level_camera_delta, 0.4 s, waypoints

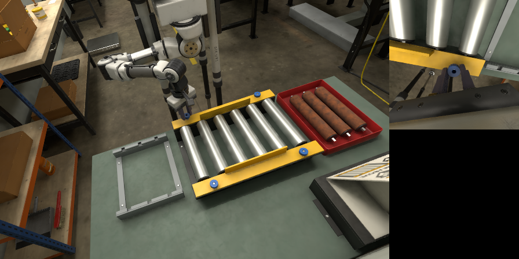R -131 645 631, 0 100 0, -74 0 -68, 27. Base. Camera 768, -11 76 64, 99 15 0

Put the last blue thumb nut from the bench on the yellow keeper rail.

R500508500500500500495 B500500500
